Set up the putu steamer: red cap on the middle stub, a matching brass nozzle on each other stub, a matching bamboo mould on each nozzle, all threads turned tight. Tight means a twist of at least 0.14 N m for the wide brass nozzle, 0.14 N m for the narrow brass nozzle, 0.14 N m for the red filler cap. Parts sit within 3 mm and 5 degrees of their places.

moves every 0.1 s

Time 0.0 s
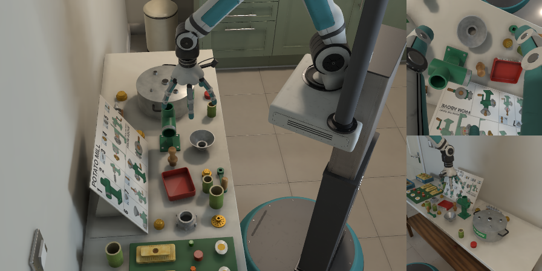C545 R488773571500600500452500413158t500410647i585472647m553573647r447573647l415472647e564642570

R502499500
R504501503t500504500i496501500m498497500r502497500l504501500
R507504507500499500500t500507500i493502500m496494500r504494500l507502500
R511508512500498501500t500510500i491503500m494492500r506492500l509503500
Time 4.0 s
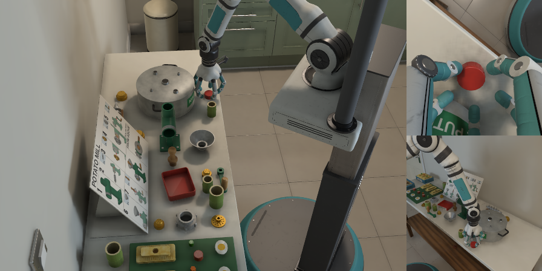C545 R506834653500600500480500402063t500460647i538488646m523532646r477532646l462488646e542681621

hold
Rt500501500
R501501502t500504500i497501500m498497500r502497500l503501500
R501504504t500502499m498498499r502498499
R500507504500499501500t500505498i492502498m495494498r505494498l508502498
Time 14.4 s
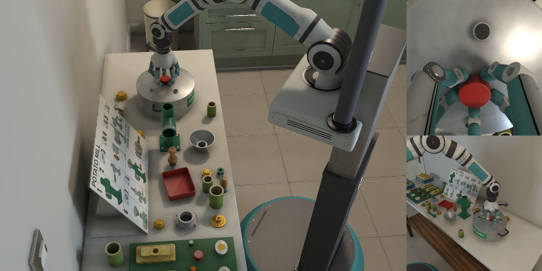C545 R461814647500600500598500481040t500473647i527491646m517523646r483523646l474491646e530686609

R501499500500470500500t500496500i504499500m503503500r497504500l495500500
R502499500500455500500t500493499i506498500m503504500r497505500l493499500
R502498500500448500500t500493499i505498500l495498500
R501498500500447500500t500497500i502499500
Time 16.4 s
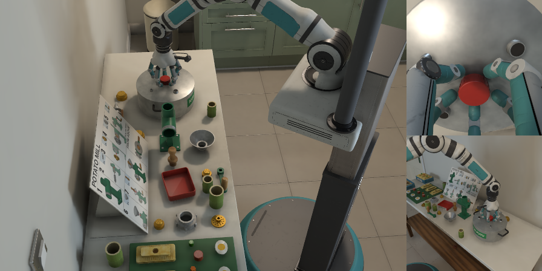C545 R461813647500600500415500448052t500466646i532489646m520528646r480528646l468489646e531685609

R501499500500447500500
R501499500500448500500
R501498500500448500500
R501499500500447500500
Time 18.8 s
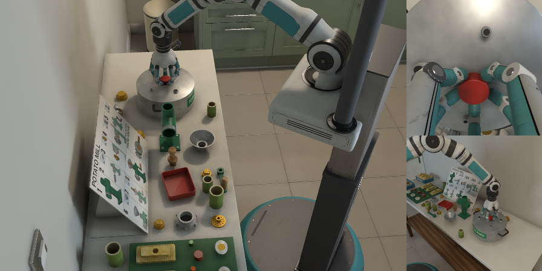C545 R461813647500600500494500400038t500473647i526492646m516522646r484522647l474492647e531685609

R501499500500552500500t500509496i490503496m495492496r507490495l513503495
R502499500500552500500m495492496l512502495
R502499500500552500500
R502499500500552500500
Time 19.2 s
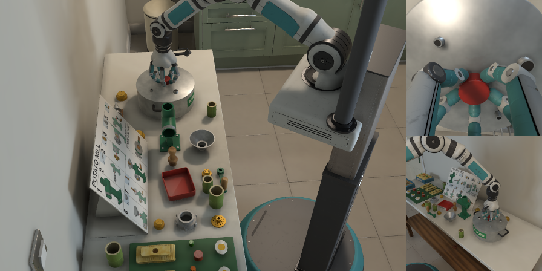C545 R461813647500600500426500433037t500473646i525492646m516521646r485522646l475493646e531685609

R502499500500552500500m494493496
R502499500500552501500
R502499500500552501500
R502499500499552500500
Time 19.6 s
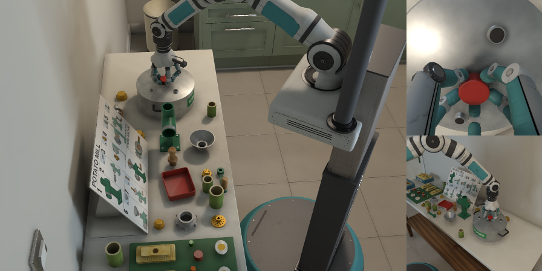C545 R461813647500600500400500505037t500474646i525492646m515522646r485522646l475493646e531685609

R502499500499552500500
R502499500500552500500
R502499500500552500500
R502499500500552500500
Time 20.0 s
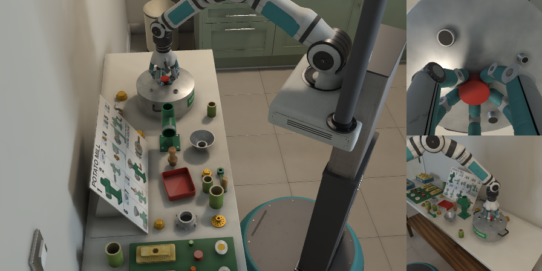C545 R461813647500600500433500574037t500474646i526492646m516522646r485522646l475493646e531685609

R502499500500552500500
R502499500500551500500r505489495l511501496
R502498500500551500500
R502498500500552500500
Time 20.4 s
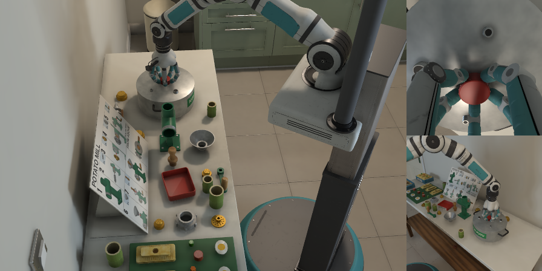C545 R461813647500600500504500600037t500473646i526492646m516522646r485521646l475492646e531686609

R502499499500552500500
R502499499500552501500
R501499500500552501500
R501499500500552500500
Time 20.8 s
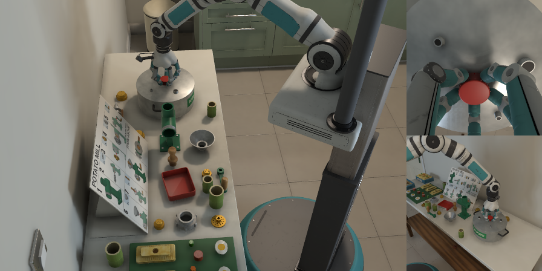C545 R461813647500600500574500567037t500473646i526492646m516521646r485521646l475492646e531685609

R501498500500552500500
R501498500500552500500
R501499500500552500500i490501496r505490495l511502495
R501499500500552501500
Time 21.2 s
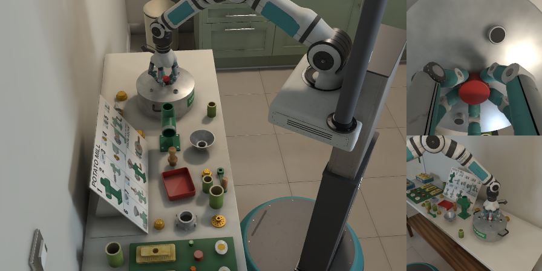C545 R461814647500600500600500496037t500473646i526492646m516521646r485521646l475492646e530686609

R502498500500538501500
R501498500500517500500
Rt500507497i492501497m495495497r504492496l509502496
Rt500506498i494501498m496497498r503493497l508501497
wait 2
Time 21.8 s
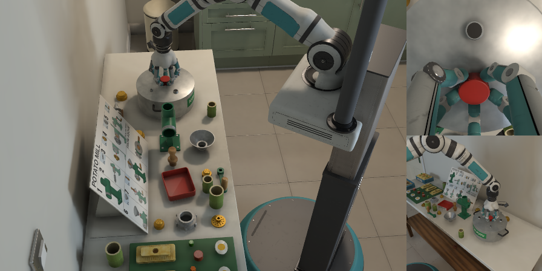C545 R461813647500600500596500471037t500473647i526492646m516522646r485521646l475492647e531686609

hold
R501498500
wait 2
R501498500500499500500t500504498i495500498m497497499r502495498l506501498
R501498500500497500500t500501500i499500500m499499500r501499500l502500500
R501498500500495500500t500499500i501500500m501500500r500501500l499500500
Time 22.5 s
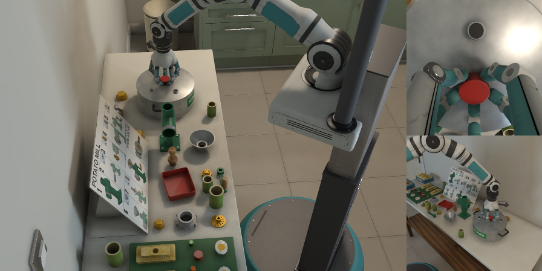C545 R461813647500600500597500474039t500472647i527492647m516522646r484522647l474492647e531686609

R501498500500495500500
R501499500500492500500t500499499m501501499r500500499
R501499500500485500500t500499500i501499500r499501500l499500500
R501499500500470500500t500496500i503498500m502503500r498503500l497499500
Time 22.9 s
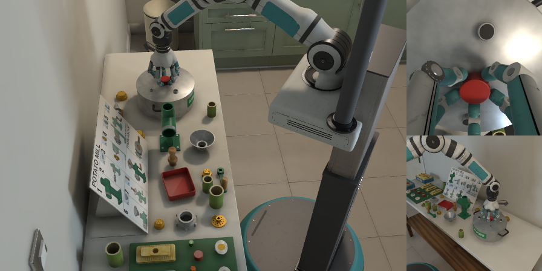C545 R461813647500600500600500494042t500471647i528492647m517524646r483523647l473491647e530686609

R501499500499456500500t500495500i505498500m503505500r496505500l494498500
R502499500499450500500r497504500
R502499501500449501500i502499500m502502501
R501499501500448501500
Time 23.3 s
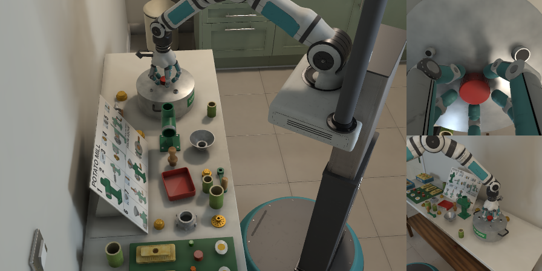C545 R461813647500600500577500563052t500466647i532490647m520528646r480527647l468490647e531685609

R501499500500448500500
R502499500500449500500
R502499500500449500500
R501499500500448500500
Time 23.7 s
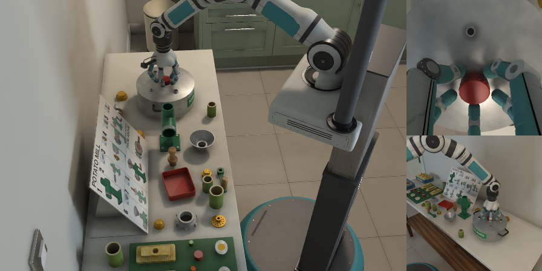C545 R461813647500600500511500599052t500466647i532490647m520528647r480527647l467490647e531685609

R501499500500448500500
R501499500500448500500
R502499500500448500500
R502499500500449500500
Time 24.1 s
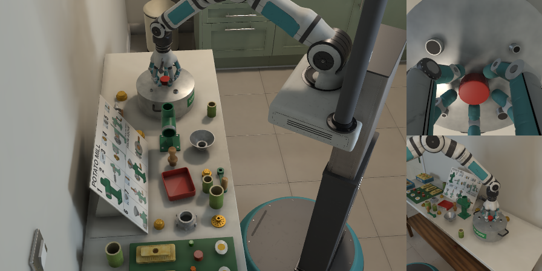C545 R461813647500600500445500584052t500466647i532490647m520528647r480527647l467490647e531685609

R501499500500449500500
R501499500500448500500
R501499500500448500500
R501499501500448500500
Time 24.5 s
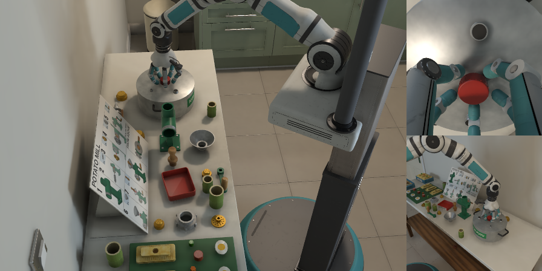C545 R461813647500600500401500511052t500466647i532490647m520528647r480527647l467490647e531686609

R501499501500449500500
R502499500500449500500
R502499500500448500500
R501499500500448500500
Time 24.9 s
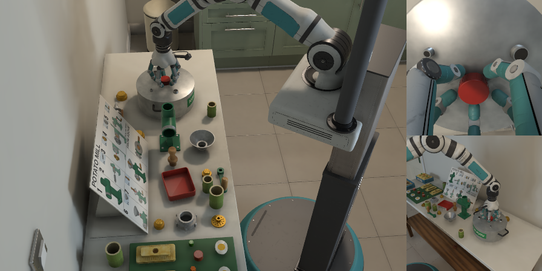C545 R461813647500600500422500438052t500466647i532490647m520528647r480527647l467490647e531686609

R501499500500448500500
R501499500500448500500
R501498500500449501500
R501499500500449501500
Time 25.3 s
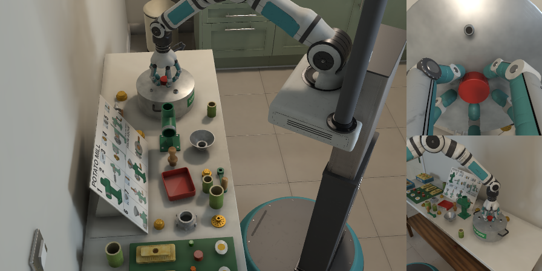C545 R461813647500600500488500401052t500466647i532490647m520528647r480527647l467490647e531686609

R502499501500448500500
R502499500500448500500
R501499500500449500500
R501499500500458500500
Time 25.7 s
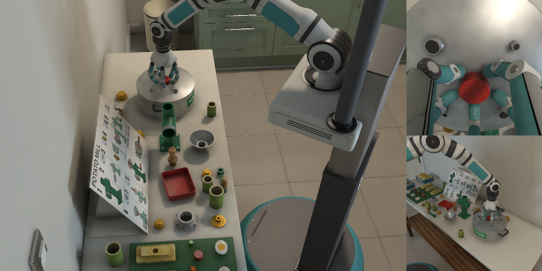C545 R461813647500600500560500420052t500466647i532490647m520528647r480527647l467490647e531686609

R501499500500478500500
hold
hold
R502499501500503501500t500501500i499501500m498498500r501499500l502501500
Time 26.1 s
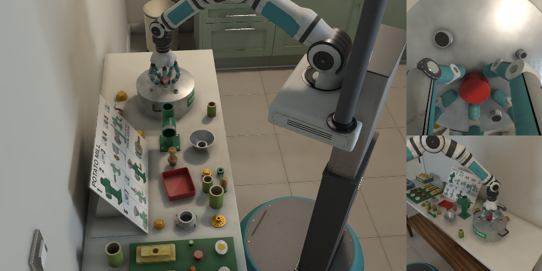C545 R461813647500600500569500427052t500466647i532490647m520528647r480527647l467490647e530686609

R502499501500505501500t500505500i495502500m496495500r503496500l505502500
R502499500500505500500l506502500
R501499500500505500500t500505500i495501500m496495500r503496500l506502500
R501499500500504500500t500505500i495501500m496495500r503496500l506502500
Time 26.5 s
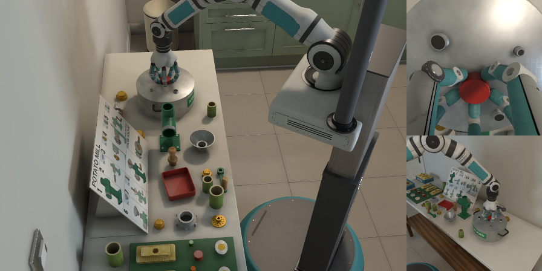C545 R461813647500600500562500422041t500472647i527491647m517523647r483523647l473492647e531685609

R502499500500508500500t500505500i495501500m496495500r503496500l506502500
R501499500500525500500t500500499i499500500m499499499r503495500l501500499
R501500500500542500500t500503498i495502498m496495497r503496498l506501497
R502500500500550500500t500507497i491504496m493491495r505493496l510503495
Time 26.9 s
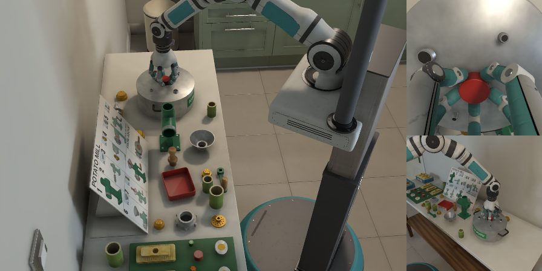C545 R461813647500600500522500403038t500472647i526491647m516522647r484521647l474492647e531686609

R502499500500552500500t500509496i488505494m491489494r506491494l513504494
R501499500500553500500
R501499500500553500500i489504495r507492495
R502499500500552501500t500508497
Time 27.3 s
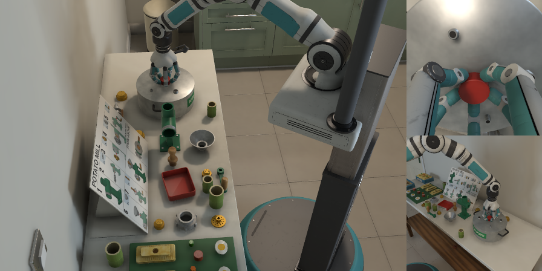C545 R461813647500600500446500416037t500473646i525492647m515521647r484521646l475492647e530686609

R502499500500552501500
R501499500500553500500
R501499500499553500500
R502499500499552500500
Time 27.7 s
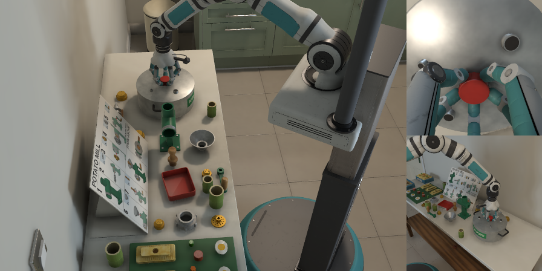C545 R461813647500600500402500479037t500473646i525492647m515521647r484521646l475492647e531686609

R502499500500552500500
R501499500500552500500
R501499500500553501500
R501499500500553501500
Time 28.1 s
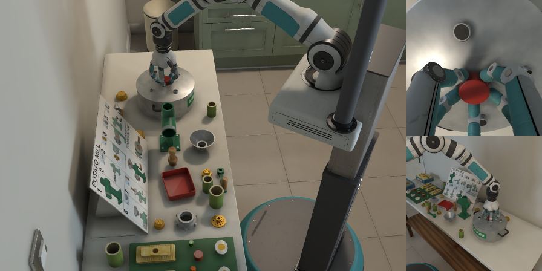C545 R461813647500600500411500546037t500473646i525492647m515521647r484521646l475492647e531686609

R501499499500552500500
R501499500500552500500
R501499500500553500500
R501499500500553501500
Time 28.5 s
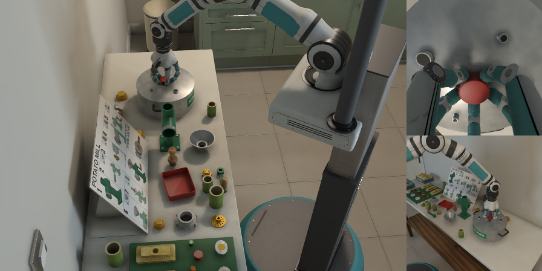C545 R461814647500600500480500598037t500474646i525492647m515521647r484521646l475492647e530686609

R501499500500552501500
R501499500499552500500
R501499500499552500500
R501499500500553500500
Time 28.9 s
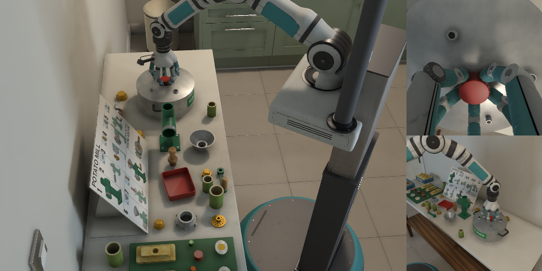C545 R461814647500600500555500583037t500473646i525492647m515521647r484521646l475492647e530686609

R501499499501553500500
R501499499500552501500
R501499500500552501500
R501499500500552500500i489503495m493489494l512502495
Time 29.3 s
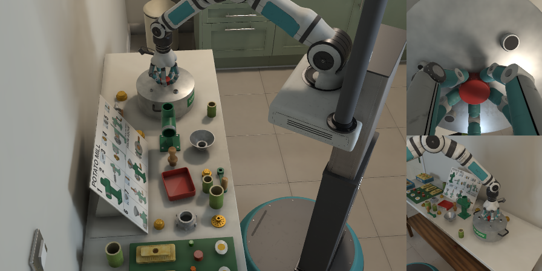C545 R461814647500600500596500529037t500474646i525492647m516522647r484521646l475493647e531686609

R501499500500552500500
R501499500500543500500
R501499500500522500500
R501499500500506500500
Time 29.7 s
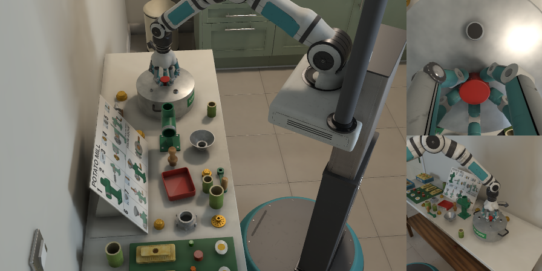C545 R461814647500600500596500471037t500474646i525492647m516521647r485521646l475492647e530686609

hold
hold
R501499500500498500500t500504498i494502497m495494497r504495497l507501497
R501499500500496500500t500501500i499500500m500499500r500499500l501500500
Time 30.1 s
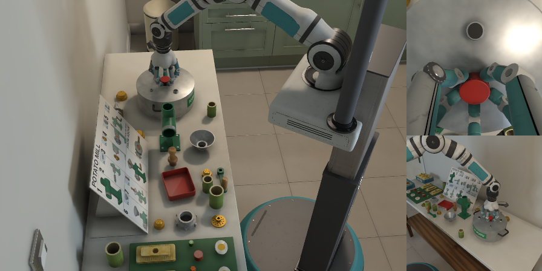C545 R461814647500600500596500472037t500473646i526492647m516521647r484521646l475492647e530686609

R501499500500495500500t500499500i501500500m501500500r500501500l499500500
R501499500500495501500m501500500r500501500
R502500500500492501500t500499500i501499500m501500500r500501500l499500500
R502500500500485500500t500499500m501500500r499501500l499500500
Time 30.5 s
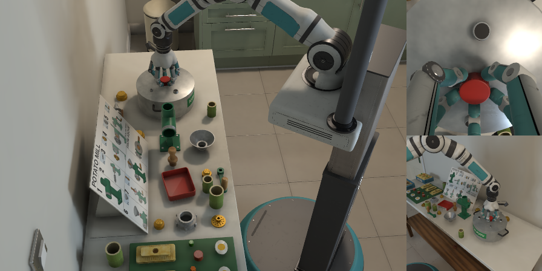C545 R461814647500600500599501483041t500472647i528491647m517523648r483523647l473492647e531686609

R501499500500470500500t500495500i504498500m502503500r498504500l496499500
R501499500500456500500t500494500i505498500m503505500r497504500l494498500
R502499500500450500500m502504499
R502499500500448500500t500498500r498502500
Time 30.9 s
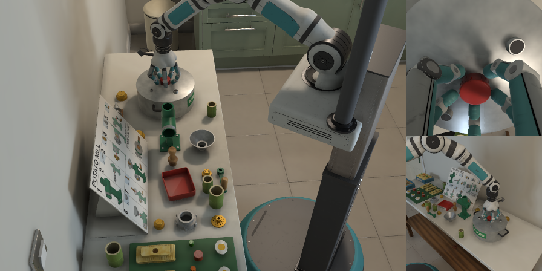C545 R461814647500600500588500547051t500466647i532489647m520527647r481527647l468490647e530686609

R501499501500448500500
R501499501500448500500
R501499500500448500500
R502499500500448500500
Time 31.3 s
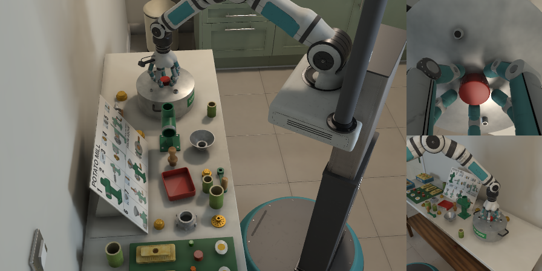C545 R461814647500600500538500592052t500466647i533489647m520527647r480527647l467490647e530686609

R502499500500448500500
R501499500500448500500
R501499500500448500500
R501499500500448500500
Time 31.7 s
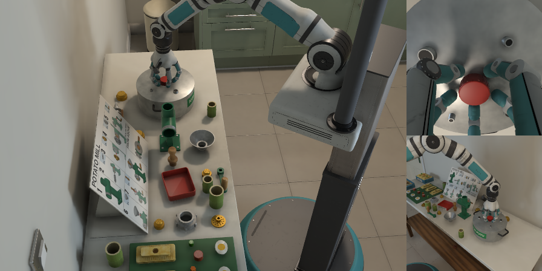C545 R461814647500600500453500588052t500466647i533489647m520527647r480527647l467490647e530686609

R501499501500449500500
R501499501500449500500
R502499500500448500500
R502498500500461500500
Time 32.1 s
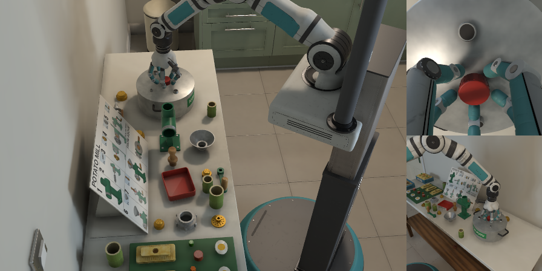C545 R461814647500600500405500532052t500466647i533489647m520527647r480527647l467490647e530686609

R501498500500483500500
R501499500
R501500500500500500500
Rt500501500i498501500m500499500r501499500l502500500
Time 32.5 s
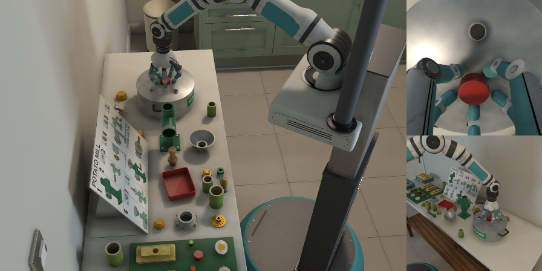C545 R461814647500600500403500524052t500466647i533489647m520527647r480527647l467490647e530686609

R501499500500501500500t500504500i495502500m498497500r503497500l505501500
R501498500500503501500t500505500i494502500m497496500r503496500l506502500
R501499501500505501500t500505500i494502500m497496500r503495500l506502500
R502499501500505500500t500505500i494502500m497496500r503495500l506502500
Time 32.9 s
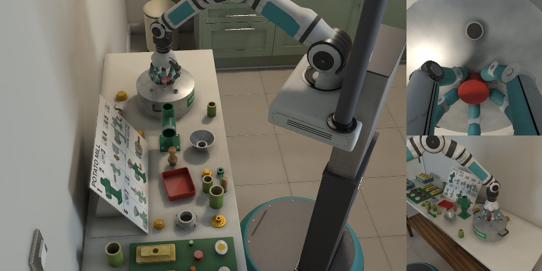C545 R461814647500600500404500529042t500471647i527491647m517523647r483523647l473491647e530686609

R501499500500504500500t500505500i494502499m497496500r503495500l506502499
R501499500500505500500t500501500i499500499m497496500r501499500l501500499
R501499500500517500500t500503498i494502497m498497498r503496497l506501497
R501499500500535500500t500506497i490504495m495494496r506492495l511503495
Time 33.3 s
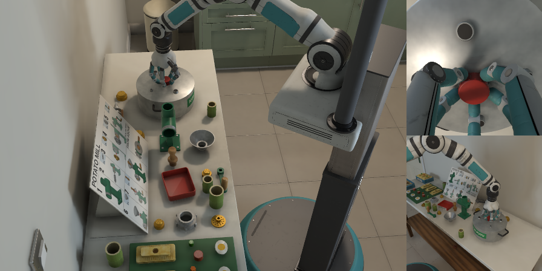C545 R461814647500600500412500548039t500472647i526491647m516522647r484522647l474492647e530686609

R501499500500547500500t500508496i489504495m494493495l512503495
R501499500500551500500t500507497
R501499500500551501500m495494497
R501498500500551501500i490503496r505492496
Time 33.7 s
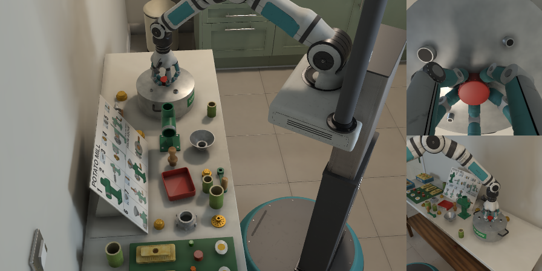C545 R461814647500600500469500595038t500473646i525492647m516521646r484522646l474492647e530686609

R501498500500551500500
R501499500500551500500
R501499500500551501500
R501498500500551501500
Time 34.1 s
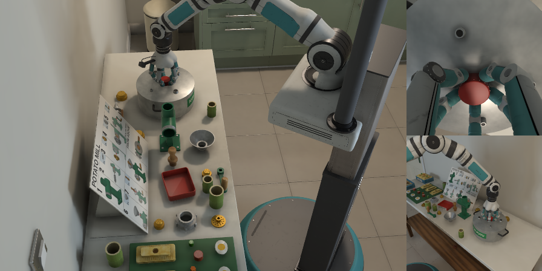C545 R461814647500600500544500590037t500473646i525490647m517521646r486523646l474494647e530686609

R501498500500547500500
R501499500500542500500i491507496m492495496r502489496l512498496
R501499500500534501500
R501498500500525501500i494511497m490497497r500488497l513493496
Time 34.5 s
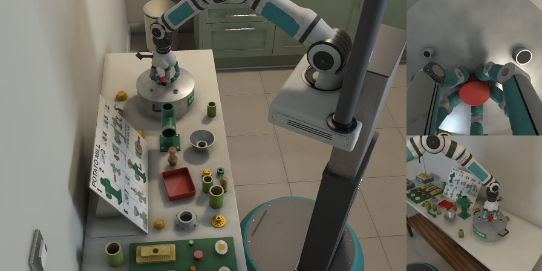C545 R461814647500600500585500553037t500474646i522487646m520518646r488525646l474496647e530686609

R501498500500516500500m488499497r498487496
hold
hold
Rt500505498i493506496m493496497r500488496l512498495
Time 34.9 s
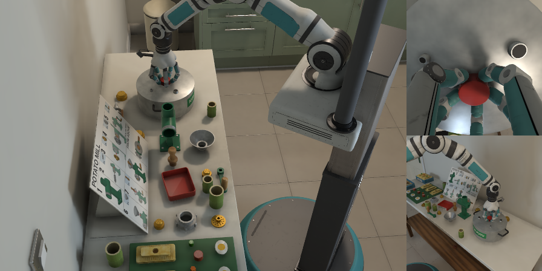C545 R461814647500600501589500545037t500474646i524491647m516521646r488524647l474494647e530686609

R501498500500498500500t500503499i497504498m496498498r500494498l506498498
R501498500500494500500t500499500i500499500m501500500r501500500l500501500
R501498500500492500500r500501500l499500500
R501495500500492500500t500499500i501500500m501500500r500501500
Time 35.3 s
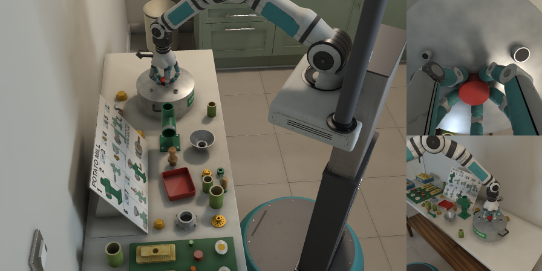C545 R461814647500600501584500553040t500472646i525490647m517522647r487526647l473494648e530686609

R502485500t500499500i501500500m501500500r499501500l499500500
R505475497500497500500t500498500i501499500m501501500l499500500
R517470486500488500500t500495500i505498500m503504500r496503500l495498500
R529471474500477500500t500495500i507498499m502505500r495503499l495497499
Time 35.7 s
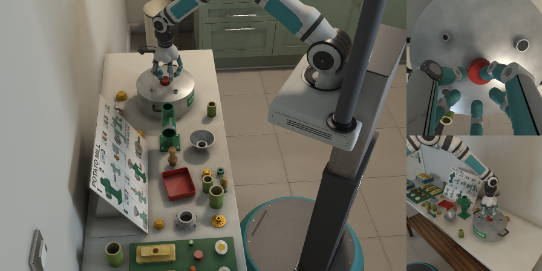C545 R465804643500600501576500566046t500469646i528489647m519524647r485527647l470493648e534678606

R539481465499470500500i506500499r495501499l496497499
R544494461499467500500r496500500
R545502460500466500500
R545504459500466499500m500501500l500499500
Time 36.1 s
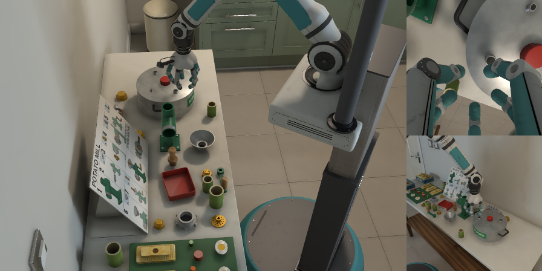C545 R484801626499600501535500594051t500466646i533489646m520527647r480528647l467490647e543662598

R544504458500467499500
R542505457500467500500
R538505453499466500500
R532506449499466499500
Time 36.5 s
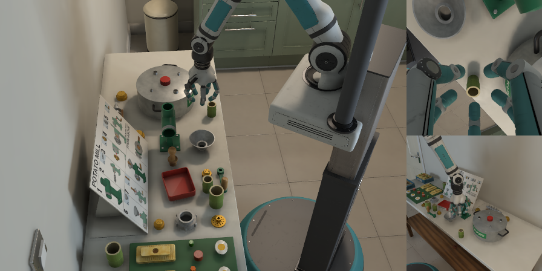C545 R499803609499600500491499600052t500466646i533489646m520527647r480528647l467490647e549653590

R524506446500466499500
R518506443500466499500
R511506442500466500500
R506506441499467500500
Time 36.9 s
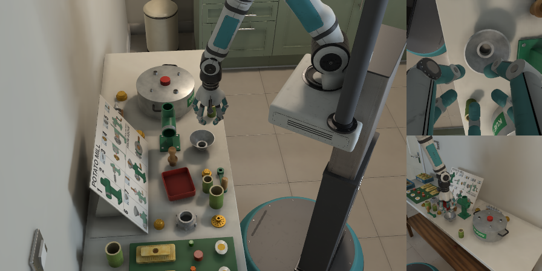C545 R507807581499600501437499578052t500466646i533489646m520527647r480528647l467490647e549651577

R503507440499467500500
R502507440499466500500
R501506440499466500500
R500506441499467500500
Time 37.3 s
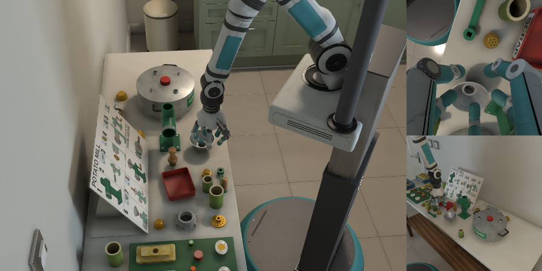C545 R507810557499600501409499542052t500466646i533489646m520527647r480528647l467490647e547653562

R496506441499467500500
R490506441499466500500
R483506443500466500500
R476506446500467500500
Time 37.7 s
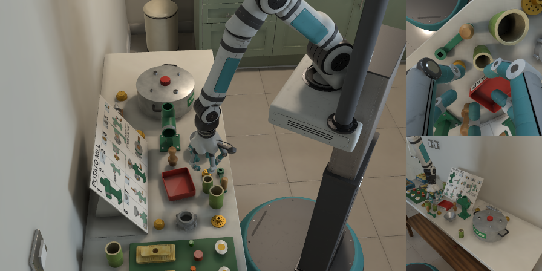C545 R503813532499600501400499492052t500466646i533489646m520527647r480528647l467490647e544658548

R469505449499467499500
R464504453499466499500
R460504456499466500500
R459504458499466501500
